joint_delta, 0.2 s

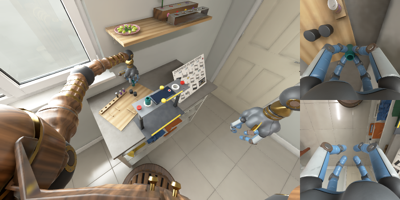R joints 91 84 -90 139 86 -95 47, 426 -410 249, 0 0 -100, 100 2 0, 38, tips 0 -29 179, 28 0 179, 0 29 178, -28 0 179. L joints 33 76 -95 51 82 -77 -66, 864 350 61, 0 0 -100, -8 100 0, 27, tips 0 24 178, 24 0 178, 0 -23 178, -23 0 178. Torso joints 431. Base. Camera 110 14 808, 60 13 -79, 21 -98 0

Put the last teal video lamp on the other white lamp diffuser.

R500500500500500500500501t500500500i501500500m500499499r501500500 L500500500500500500500484t500489494i484500492m500516491r516500492 B500500500
